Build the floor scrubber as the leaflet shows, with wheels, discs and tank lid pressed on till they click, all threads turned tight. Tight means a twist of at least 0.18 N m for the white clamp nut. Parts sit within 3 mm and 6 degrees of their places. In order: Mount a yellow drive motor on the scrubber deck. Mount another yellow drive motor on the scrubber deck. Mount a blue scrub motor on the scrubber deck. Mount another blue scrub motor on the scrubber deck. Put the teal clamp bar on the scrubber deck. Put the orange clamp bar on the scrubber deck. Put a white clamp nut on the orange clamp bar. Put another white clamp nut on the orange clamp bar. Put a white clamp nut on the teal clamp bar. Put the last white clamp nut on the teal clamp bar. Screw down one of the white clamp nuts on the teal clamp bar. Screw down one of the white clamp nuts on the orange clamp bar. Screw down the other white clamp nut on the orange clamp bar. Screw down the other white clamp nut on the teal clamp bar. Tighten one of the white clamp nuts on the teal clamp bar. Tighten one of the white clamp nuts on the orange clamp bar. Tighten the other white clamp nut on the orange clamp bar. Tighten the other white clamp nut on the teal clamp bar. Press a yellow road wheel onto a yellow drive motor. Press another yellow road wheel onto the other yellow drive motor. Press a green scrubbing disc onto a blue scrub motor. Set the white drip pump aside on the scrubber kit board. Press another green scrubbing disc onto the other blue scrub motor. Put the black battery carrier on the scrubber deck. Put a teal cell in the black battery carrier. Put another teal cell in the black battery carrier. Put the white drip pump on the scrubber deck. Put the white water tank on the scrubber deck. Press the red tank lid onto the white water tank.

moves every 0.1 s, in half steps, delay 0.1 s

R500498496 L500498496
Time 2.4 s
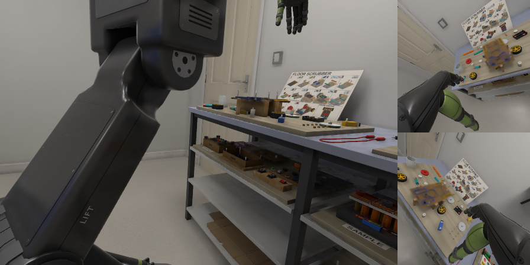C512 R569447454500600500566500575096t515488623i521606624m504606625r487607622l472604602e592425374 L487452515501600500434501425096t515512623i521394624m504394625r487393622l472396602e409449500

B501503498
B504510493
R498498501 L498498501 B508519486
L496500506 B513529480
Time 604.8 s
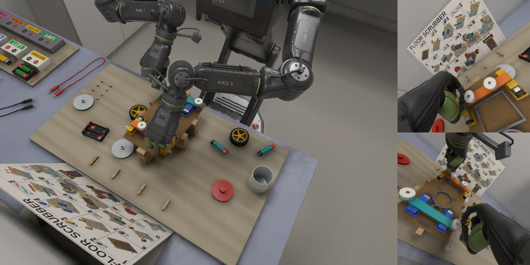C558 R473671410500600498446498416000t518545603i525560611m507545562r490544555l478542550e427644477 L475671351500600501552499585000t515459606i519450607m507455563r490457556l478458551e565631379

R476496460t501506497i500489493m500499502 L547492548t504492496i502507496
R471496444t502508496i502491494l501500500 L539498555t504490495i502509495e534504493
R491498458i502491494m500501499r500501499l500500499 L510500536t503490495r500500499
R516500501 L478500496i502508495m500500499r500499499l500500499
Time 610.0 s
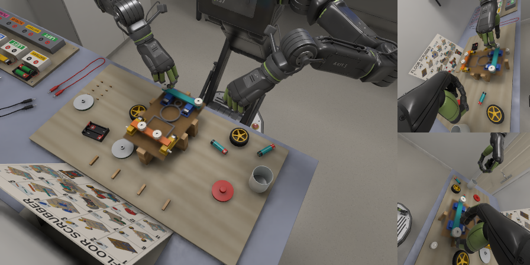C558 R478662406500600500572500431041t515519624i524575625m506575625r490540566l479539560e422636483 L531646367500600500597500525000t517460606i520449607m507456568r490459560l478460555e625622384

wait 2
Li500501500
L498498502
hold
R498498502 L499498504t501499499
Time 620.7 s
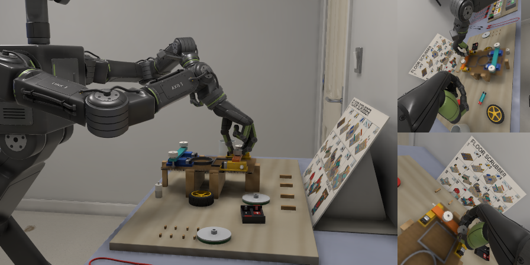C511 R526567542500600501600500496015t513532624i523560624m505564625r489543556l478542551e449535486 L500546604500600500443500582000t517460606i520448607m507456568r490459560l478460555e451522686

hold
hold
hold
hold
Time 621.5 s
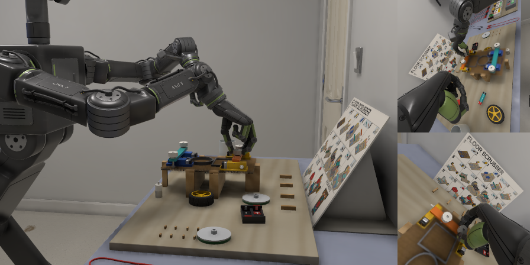C511 R526567542500600500599500489015t515532624i523560625m505564625r489543556l478542551e450535488 L500546604500600500443500582000t517460606i520448607m507456568r490459560l478460555e451522686

R497496489500524500500
R497496489499518502500
R497496489499514502500
R496496491499512502500
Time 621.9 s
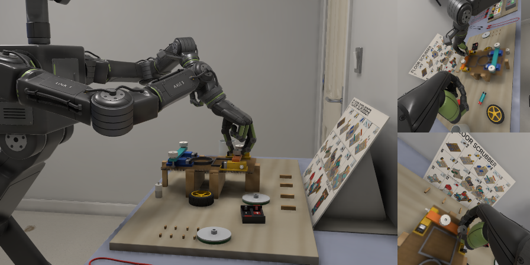C511 R526567543500600501597500474015t514532624i523560625m505564625r489543556l478542551e451535491 L500546604500600500443500582000t517460606i520448607m507456568r490459560l478460555e451522686

R497498498500496500500
hold
hold
hold
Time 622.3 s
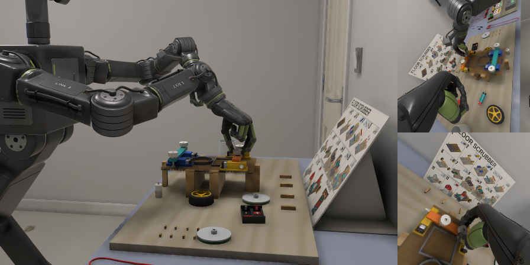C511 R526567543500600501597500475015t514532624i523560625m505564625r489543556l478542551e451535491 L500546604500600500443500582000t517460606i520448607m507456568r490459560l478460555e451522686

hold
R496498491499506502500
R495496488499510502500
R495498488499512502500
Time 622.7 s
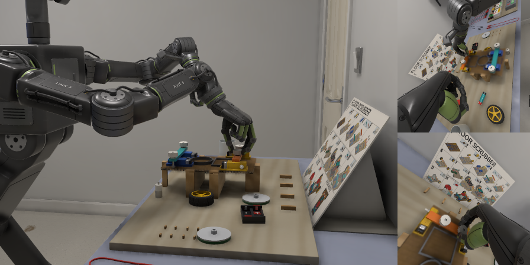C511 R526567543500600500596500473015t514532624i523560625m505564625r489543556l478542551e451535491 L500546604500600500443500582000t517460606i520448607m507456568r490459560l478460555e451522686

R495498488499514502500
R495498488499512502500
R497498498500500500500
hold
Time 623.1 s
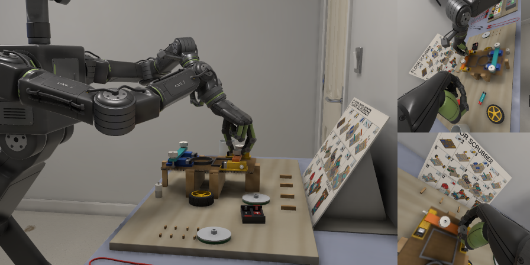C511 R526567543500600500594500467015t513532624i523560624m505565625r489543556l478542551e452535493 L500546604500600500443500582000t517460606i520448607m507456568r490459560l478460555e451522686

R496498495
Rt511535483i498487495m500478490r500501500
hold
Rt509532485i499488495m499480491
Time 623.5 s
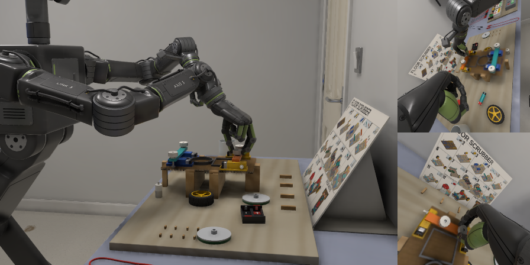C511 R526567543500600500595500469015t514532624i523560625m508564626r490543556l478542551e451535492 L500546604500600500443500582000t517460606i520448607m507456568r490459560l478460555e451522686

Rt504515495i499494498m497491496
R497496498t499500500i499500500m497500500r500499500
Rt499498500i499502500m499502500
Rt500496500i499504500m500504500
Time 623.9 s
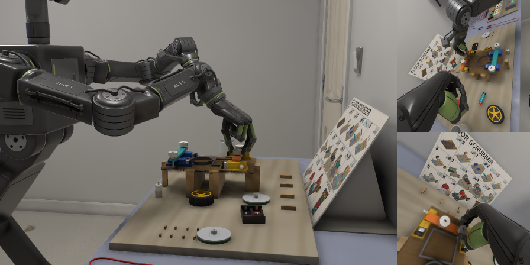C511 R526567543500600500595500469018t513530624i523561625m506566626r490543556l478542551e452535493 L500546604500600500443500582000t517460606i520448607m507456568r490459560l478460555e451522686

R496490495t501487500i500514500m500512499r500499502l500499501
R497482498t501487500i500516500r500499504l501498505
R497472501t501492500i501511500m500505500l500499503
R497466501t501498500i501502500r500499506l501498504
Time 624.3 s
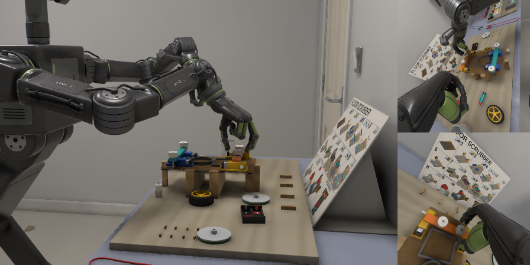C511 R526565542500600500595500468043t514519624i523576625m506577625r490541559l478540554e452534493 L500546604500600500443500582000t517460606i520448607m507456568r490459560l478460555e451522686

R498474499m500498500l501498503
R498488499r500499505l501499503
Rr500500502
Rr500500502l500500501
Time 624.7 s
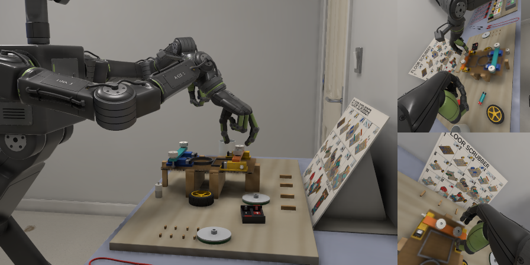C511 R526561542500600500595500468043t515518624i524576625m506576625r490540565l479539558e452532493 L500546604500600500443500582000t517460606i520448607m507456568r490459560l478460555e451522686

Rl500500501
Rl500500501 Lt501500501i499499503m499501502
Lt501509510i498485514m499501516r500500501
Lt499530519i499463519m498487541r500500502l501500501
Lt497545516i502455513m499456552l500500502
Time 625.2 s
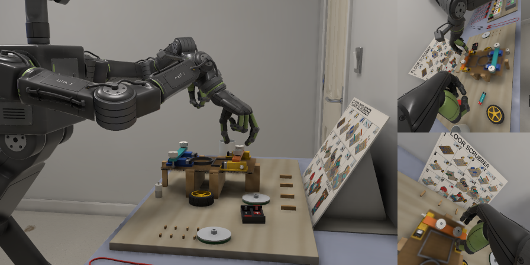C511 R526561542500600500595500468043t515518624i524576625m506575625r490540566l478539559e452532493 L500546604500600500443500582002t518465612i518439618m506458579r490459561l478460555e451522686

Lt499541506i505464502m501445538r500500502
Lt499523498i505483497m502458514r500500502l500500502
Lt499509498i503493498m501480501r500500502
Lt499503499m500488499r500500502l500500502
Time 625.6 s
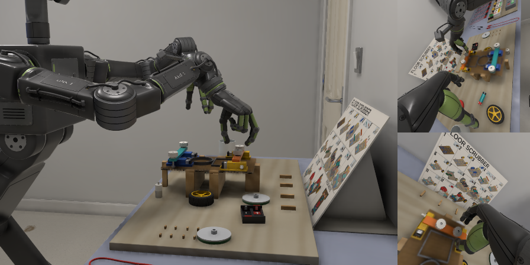C511 R526561542500600500595500468043t515518624i524576625m506575625r490540566l478539559e452532493 L500546604500600500443500582095t516510624i523398625m506403626r490459563l478460557e451522686

Lm500492500
R495496497 Lt500498501i500503501m500503500r500501502l501501502
R477490480500488500500 L506502485500488500500t500486501i500512501m500512500l501501501
R449484457500470500500 L518506464500470500500t500489501m500512500
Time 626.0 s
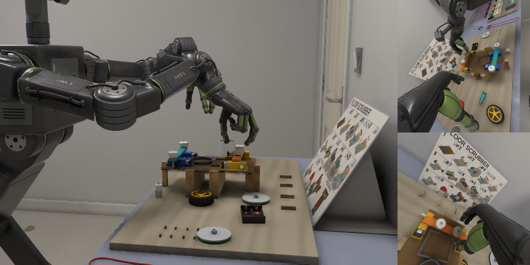C511 R525560542500600500595500469043t515518624i524576625m506575625r490540566l478539559e452532493 L500546604500600500442500581096t515511623i524396625m506399625r490459565l479461559e451522686

R423476433502456501500 L529512443501452498500t500488501i500510500m500512500
R406470418502446501500e427502379 L535514428501440498500t500494499i500510500m500512500
R399468414502442501500e412494380 L540518424501434498500t500495499i500511500m500512500
R397468415502440501500 L541518425501432498500t500492499i500510500m500512500
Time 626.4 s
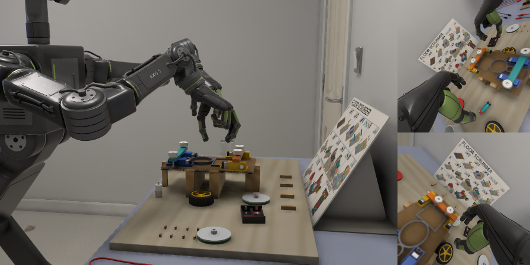C511 R509555527500600500600500503043t515518624i524576625m506575625r490540566l478539559e441533472 L507549591500600500416500555068t515497625i524413626m506415625r490460566l479461560e460523676

R397466418502440501500 L543518426501432498500t500490500i500510500m500505500
R399466419502440501500 L543518426501432498500t500490500i500505500m500504500
R415470430502450501500 L542518427501434498500t500501500i500501500m500501500
R436478447500462500500 L542518427501434498500t500497499i500502499m500504499
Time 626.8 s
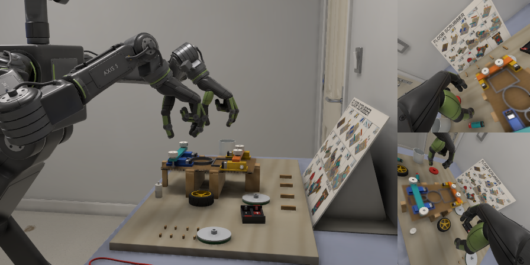C511 R487549510500600500590500545043t515518624i524576625m506575625r490540566l478539559e418531451 L517553575500600500400500507048t515486625i524423626m506424625r490460566l479461560e473523653

R461486471499476502500 L541518429500434500500t500496500i500502500m500501500e522494365
R484492491501490503500 L542520432500436500500e510492363
L537520440501442498500t500496500i500502500m500501500e498496372
L527520453501454498500t500498500i500501500m500499500e490494393
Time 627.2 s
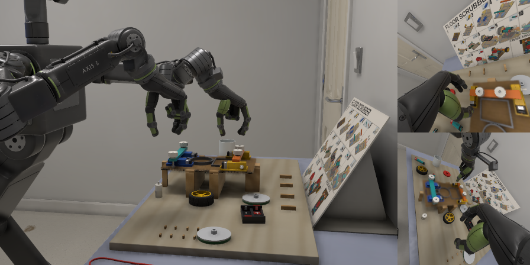C511 R481547504500600500582500557043t515518624i524576625m506575625r490540566l478539559e408529446 L526558559499600500408499460043t515483625i524424626m506425625r490460566l479461560e478523624

L516512472501472498500e490494430
L505504491499488497500i500499500m500499500e495500469
L499500502498498499500
hold
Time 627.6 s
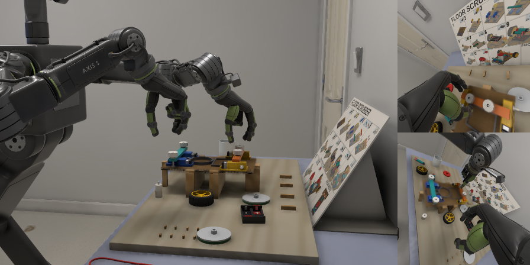C511 R481547504500600501582500557043t515518624i524576625m506575625r490540566l478539559e408529446 L529560553500600500417500444042t515482624i524425625m506425625r490460566l479461560e476522609

hold
hold
hold
R498498503 L497496505
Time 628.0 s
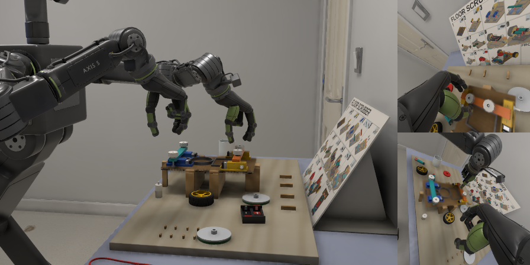C511 R481547504500600501582500557043t515518624i524576625m506575625r490540566l478539559e408529446 L529561553500600500417500444042t515482624i524424625m506425625r490460566l479461560e476522609

hold
L499498506
hold
R499498502
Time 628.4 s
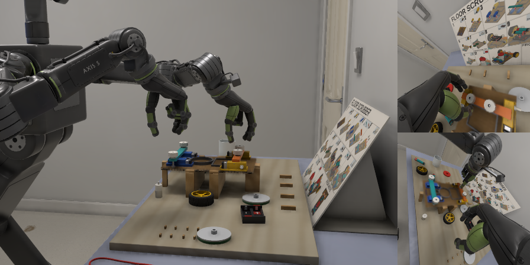C511 R481547504500600500582500557043t515518624i524576625m506575625r490540566l478539559e408529446 L529561554500600500417500444042t515482624i524424625m506425625r490460566l479461560e476522610

L497500501t500499500
L500512500t500494499i500503499m500502499r500500499l500500499
L500522500498502499500t500499500i500501500m500501500r500501500l501500500
L500522500t500494499i500503500m500503500r500500499l500500499
L499518502t500501500i500500501m500500501r500500501l500500501
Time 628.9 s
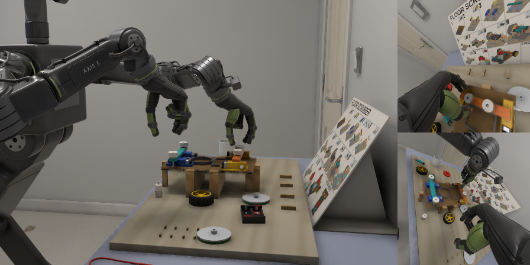C511 R481547504500600501582500557043t515518624i524576625m506575625r490540566l478539559e408529446 L529563553500600500416500445037t515478624i523426625m506426625r490460565l479461559e476524610

L498510503t500494499i500503500m500502500r500500499l500500499
Lt500501500i500501500m501500500r500500501l500500501
Lt500494499i500504499m500504499r500500499l500500499
Lt500501501i500501500m500501500r500500501l500500501
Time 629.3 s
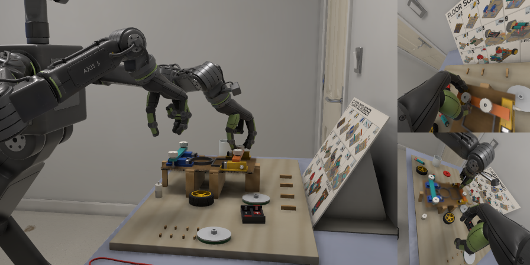C511 R481547504500600501582500557043t515518624i524576625m506575625r490540566l478539559e408529446 L530566554500600499416500445033t515476624i523428625m507427625r490460566l479461559e476525610

Lt500502501
Lt500499501i500504501m500504501
Lt500496500i500505500
Lt500495500i500506500m500505500
Lt499496500i500506500m500506500
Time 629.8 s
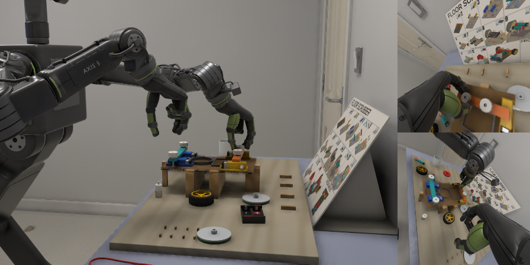C511 R481547504500600501582500557043t515518624i524576625m506575625r490540566l478539559e408529446 L530566554500600499416500445025t515473624i524433626m506432626r490460566l479461560e476525610

Lt500499500i500506500m500506500
Lt500501500i500504500m500505500
Lt501488497i499506498m500505498r500500499l500500499
Lt502473491i498512496m499510495r500500497l501500497
Lt504462483i497518493m499516492
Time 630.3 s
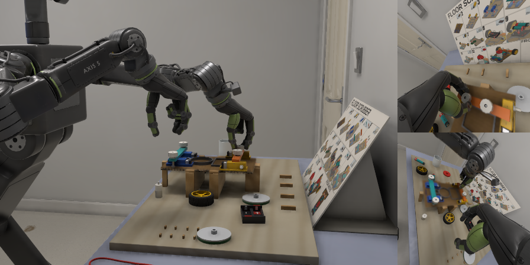C511 R481547504500600501582500557043t515518624i524576625m506575625r490540566l478539559e408529446 L530566554500600499416500445018t515471624i524438626m506438626r490460566l478461559e476525610

Li497518492m499516491r500500497l501499497
Lt505464483i497519492m500518491r500500497l501500497
Lr500500497l500500498
Lr500500497l500500498
hold
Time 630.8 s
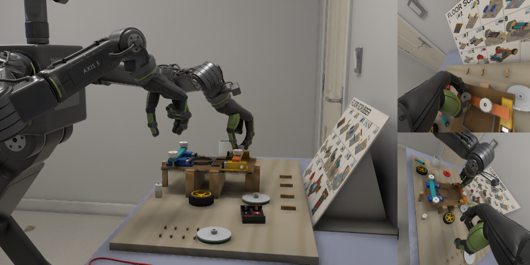C511 R481547504500600501582500557043t515518624i524576625m506575625r490540566l478539559e408529446 L530566554500600499416500445015t515469624i525440625m507438625r490460561l479461555e476525610

L499496502500508500500r500499497l500499498
L499496502500528500500
L499496502500544500500
L500496500498552499500r499499498l500499498
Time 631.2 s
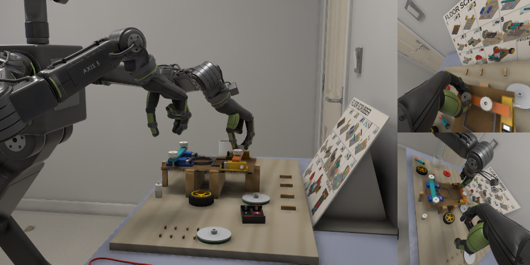C511 R481547504500600501582500557043t515518624i524576625m506575625r490540566l478539559e408529446 L530566554500600500412500453015t516469624i525440625m507438625r491459558l479460553e476526612

L498496499498552499500
L498496499498554499500
L499496497500550500500t499464483m498516492r500498499l500499499e502496540
L498496496500538500500
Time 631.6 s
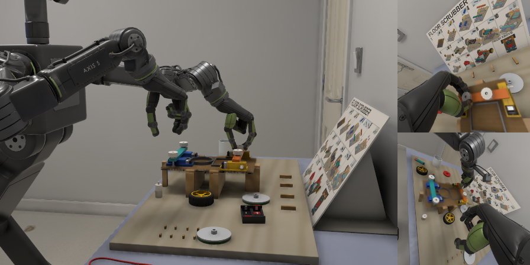C511 R481547504500600500582500557043t515518624i524576625m506575625r490540566l478539559e408529446 L530566554500600500401500488015t521469624i525439625m507439625r490459556l478459551e477527623

L498496496498524499500t495464483
L498496499498520499500
L498496499498520499500
L499496497498520499500t493465483i496519492
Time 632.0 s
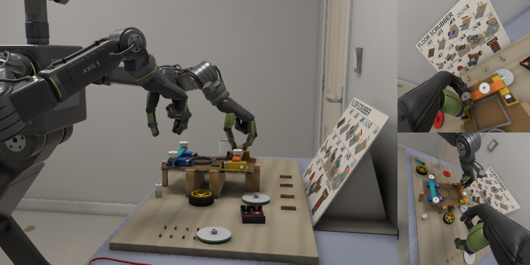C511 R481547504500600501582500557043t515518624i524576625m506575625r490540566l478539559e408529446 L530566554500600500400500508013t522468624i525439625m504441625r490457555l478458550e477527628

L498496499500518500500
L498496499500518500500
L498496499498520499500t492465483
L499498502500494500500
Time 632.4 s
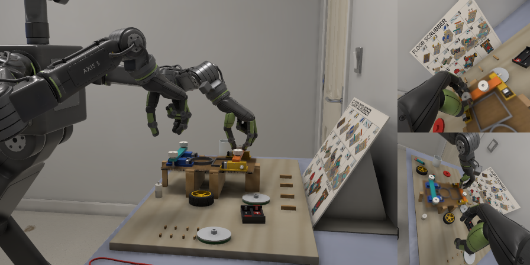C511 R481547504500600500582500557043t515518624i524576625m506575625r490540566l478539559e408529446 L530566554500600500402500521013t522468624i525439625m504441625r490457555l478458550e477527631

Lt490465483
hold
hold
hold
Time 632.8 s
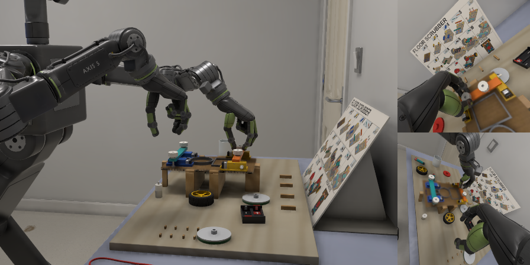C511 R481547504500600501582500557043t515518624i524576625m506575625r490540566l478539559e408529446 L530566554500600500402500518013t521468624i525440625m504440625r490457555l478458550e477527630

L499498502498508499500t490465483i496518493
L497498501498512499500
L496496502498514499500
L498498503498514499500t489466483
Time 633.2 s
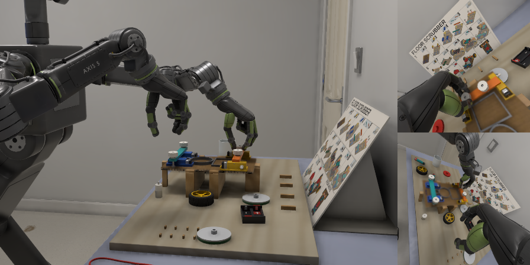C511 R481547504500600500582500557043t515518624i524576625m506575625r490540566l478539559e408529446 L530566553500600500402501521013t520468624i525440625m504439625r490457555l478458550e477527631

L500498507500514500500i497512495m501520490
L500496507500512500500
L500498507500508500500
hold
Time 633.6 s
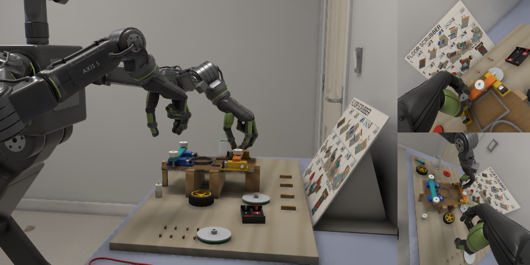C511 R481547504500600501582500557043t515518624i524576625m506575625r490540566l478539559e408529446 L529566553501600499405501530011t517467624i524444624m503438625r490457555l478458550e477528633

hold
L503498506500510500500
L502498508500518500500t491467484m502521489
L502498508500520500500
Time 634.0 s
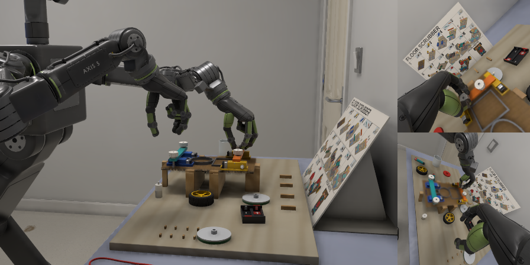C511 R481547504500600501582500557043t515518624i524576625m506575625r490540566l478539559e408529446 L529566553501600499406501534010t518467623i524445624m503438625r490457555l478458550e477528633

L503498506500520500500
L500498507500520500500i497510496m500520490
L500498507500518500500
L499498502500496500500
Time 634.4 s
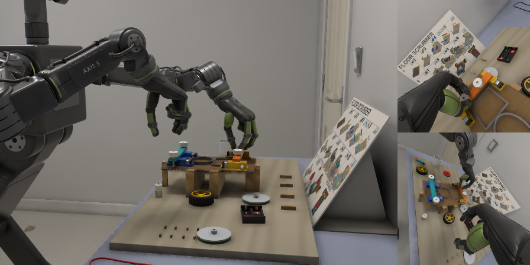C511 R481547504500600501582500557043t515518624i524576625m506575625r490540566l478539559e408529446 L529566553500600499412501547011t517467624i524445624m505437625r490457555l478458550e476528635

L501498503500490500500m502521489
hold
hold
hold
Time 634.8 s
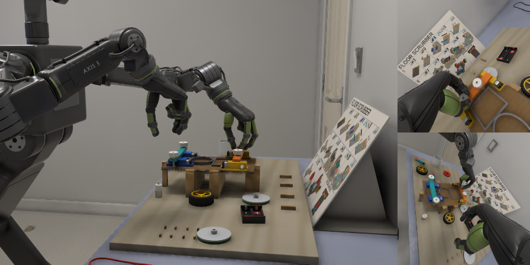C511 R481547504500600501582500557043t515518624i524576625m506575625r490540566l478539559e408529446 L529566553500600499411501545010t517467624i523446624m504437625r490457555l478458550e476528635

Lt496475490i498506498m501517492
L500496504t497491497i499502499m501506498
Lt500501500i500499500m500499500
L500494504t499503500i500497500m500497500
L500488504t499504500i500495500m499495500
L500480504t498514500i501481501m500486500r500502504l500502504
L498470503t497515500i500480501m501490500r500501503l500501503
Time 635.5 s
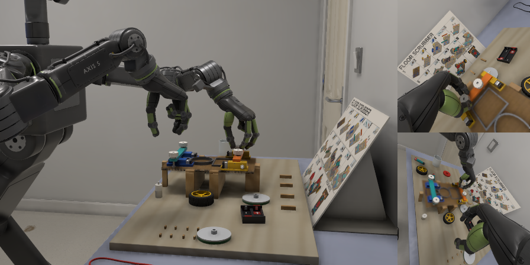C511 R481547504500600501582500557043t515518624i524576625m506575625r490540566l478539559e408529446 L529565553500600499411501545018t517471624i523442624m504434626r490457555l478458550e477528635

L496466502t498509500i500488501m502495500r500502506l501502505
L497476501t499502500l501501502
Lt500498500l500500502
Lr500500502l500500502
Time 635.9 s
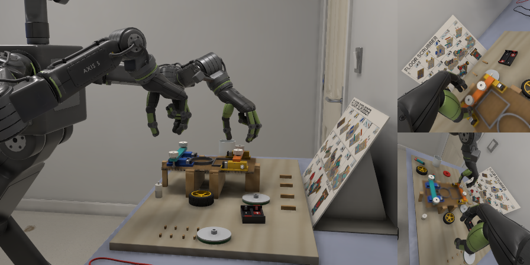C511 R481547504500600501582500557043t515518624i524576625m506575625r490540566l478539559e408529446 L529560553500600499411501545044t515484624i524424626m505424626r490459561l478460555e477525635

Lr500500502
L494498503500496500500m501500500r500500502
L474498513500482500500r500500502l500500502
L449498524500464500500r500500502
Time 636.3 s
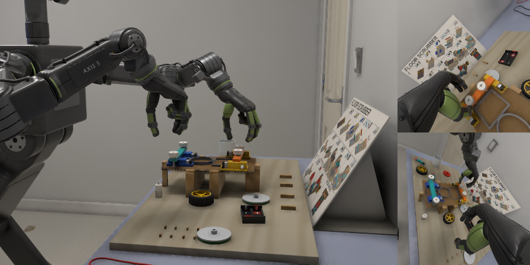C511 R481547504500600501582500557043t515518624i524576625m506575625r490540566l478539559e408529446 L529560553500600499410501545042t515482624i524425626m506424626r490460564l478460557e477525634

L428500532500448500500
L416500537500438500500l501500501e500498504
L410498540502434501500
L410498540502432501500e504490481
